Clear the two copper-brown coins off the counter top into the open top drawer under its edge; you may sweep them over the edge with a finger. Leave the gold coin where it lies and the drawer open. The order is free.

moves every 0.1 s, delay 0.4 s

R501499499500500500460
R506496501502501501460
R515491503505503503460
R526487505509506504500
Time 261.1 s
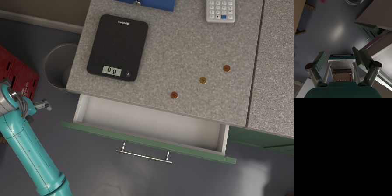C577 R406731288500600500584500554096

R536483506511508505500
R543480506512509506460
R549479506513510506460
R551479505513510505464
R552479504512511504500
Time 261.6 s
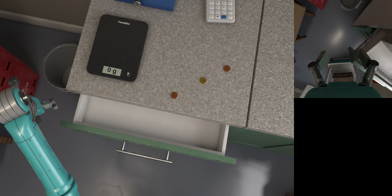C577 R417726290495599512588499547072

R553480503511511503500
R553482503511511502500
R554484504510511502500
R554485505509511502500
R555487505508511501500
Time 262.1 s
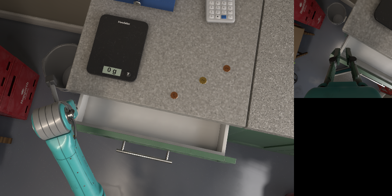C577 R445714293490593536596499528016

R555488505507511501500
R555491506506511500500
R555493507505511500500
R555496509504511500500
R555498510504510500500
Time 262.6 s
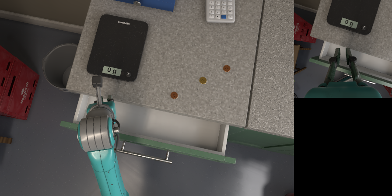C577 R474707296496585552600500508016

R554501510502509499500
R553503510501508499500
R547506509500507500500
R538506508500506500500
R527505505
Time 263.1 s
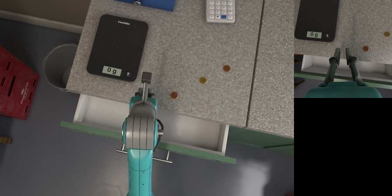C577 R505706301506581558599500489016

R517503503499502499500
R509501501
R503500500500501500500
hold
hold
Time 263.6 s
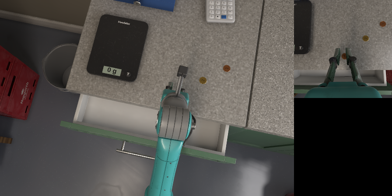C577 R523710306511582556598500480016

R500498498
hold
hold
R500497498
hold
hold
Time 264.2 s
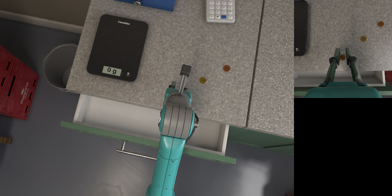C577 R524710306512582556598500480016

hold
R499506503
R499514507
R499517506
R499515503
R500512500
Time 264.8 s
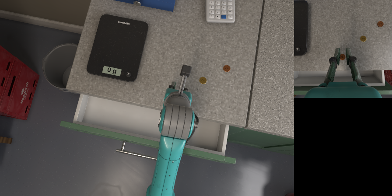C577 R524710306512582556598500480016

R500508498
R499503492
R497500485
R495499479
R494499475
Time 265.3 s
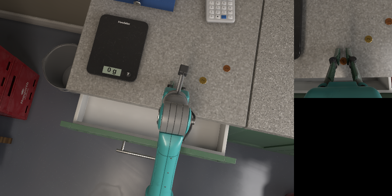C577 R524718308512582556598500479016

R494500472
R494499472
R495498474
R496496477
R497491483
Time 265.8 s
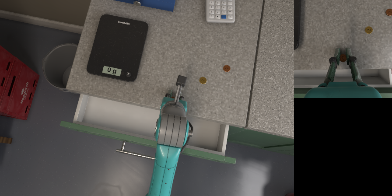C577 R521719299512582556598500479016

R498487490
R499490496
hold
R500499499
hold
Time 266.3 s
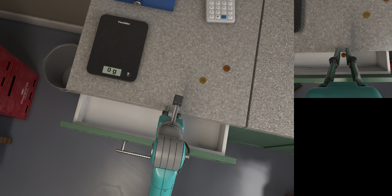C577 R519717287512582556598500479016

hold
hold
hold
R501499500
hold
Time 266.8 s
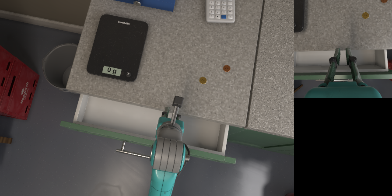C577 R519715287512582556598500480016

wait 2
R506491503500501500500
R514484508500503500500
R524482514500505500500
R532484519500507500500
R538487523500508500500
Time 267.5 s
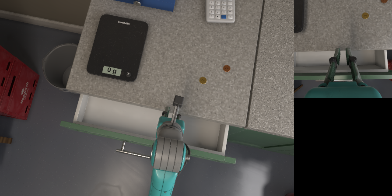C577 R520714288512582556598500479016

R541491525501508500500
R541495526501508500500
R541497527500508499500
R539500529500508499500
R538503530501508500500
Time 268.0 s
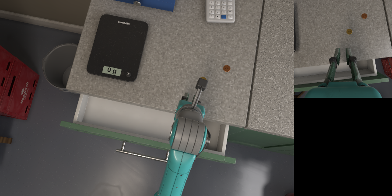C577 R538707299519582554594500467016

R535505530501507500500
R531506529501506499500
R523506526501504499500
R516506521
R510504514
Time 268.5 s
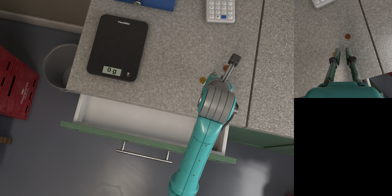C577 R559709316526582550589500454016

R506502508
hold
hold
hold
R500499499
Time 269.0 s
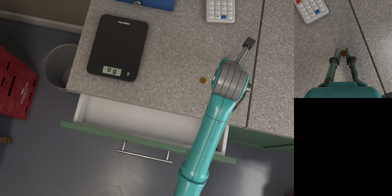C577 R567712327528582550587500450016

R500500500
R503504505
R506508509
R506510508
R504510505500501500500
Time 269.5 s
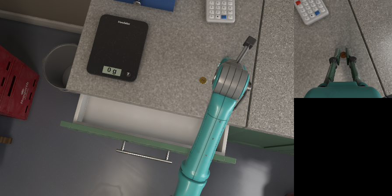C577 R568712327528582550587500451016

R502508502
R500506499
R496503493
R493500487
R489501482
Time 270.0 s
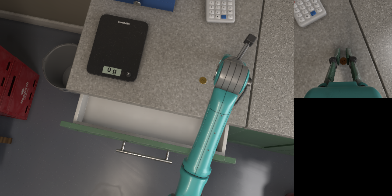C577 R570718331529582549586500450016

R487501477
R484501471
R481501466
R479501464
R479501463
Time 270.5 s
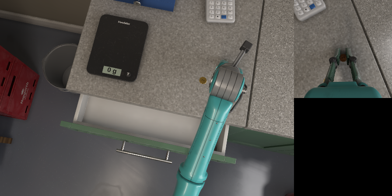C577 R566719324529581550587500450016

R479501463
R478501463
R479501463
R480501464
R482501469
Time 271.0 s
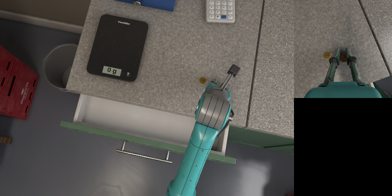C577 R556719306529582550587500450016

R484501473
R486499476
R489496480
R493491486
R496488491
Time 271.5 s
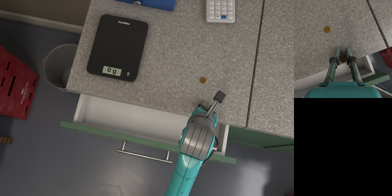C577 R546719289529581550587500450016

R498491495
hold
hold
hold
hold
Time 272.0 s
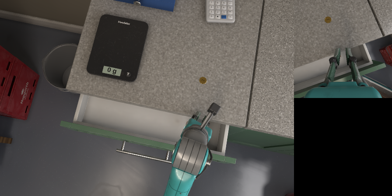C577 R542715282529582550586500450016

hold
hold
R499486497501500500540
R499473495502500499540
R498462491503500499540
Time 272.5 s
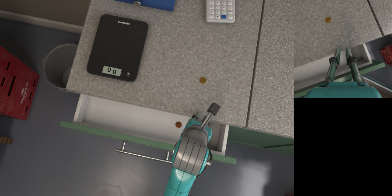C577 R542715282529582549586500450016

R497458487502500499540
R498464486502500499540
R498474489502500499540
R499486493501500499540
R500494497500500500539
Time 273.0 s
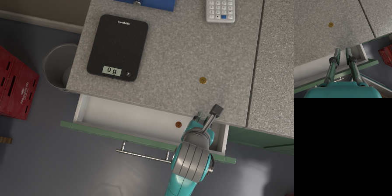C577 R541701279530580552587500450026

hold
hold
R500499499
hold
hold
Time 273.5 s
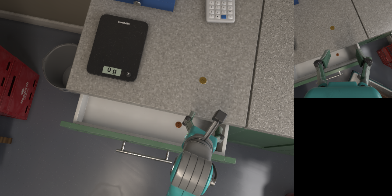C577 R540694276530579554587501450091

hold
hold
hold
hold
hold
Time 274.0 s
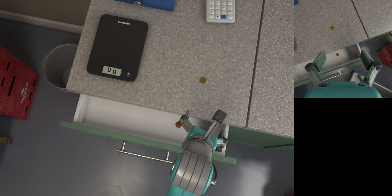C577 R540694276530579554587501450096

hold
hold
hold
hold
hold
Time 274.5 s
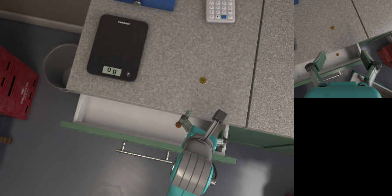C577 R540694276530579554587501450096

done
